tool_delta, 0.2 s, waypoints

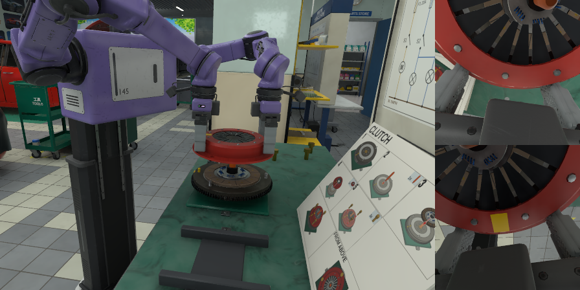R -38 227 744, -2 100 1, -1 1 -100, 94. L 144 227 741, 2 100 -1, 1 1 100, 94. Base. Camera 401, 1 30 95, 100 -4 0

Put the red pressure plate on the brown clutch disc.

R512470501500502510500 L511516504500502509499 B500500500
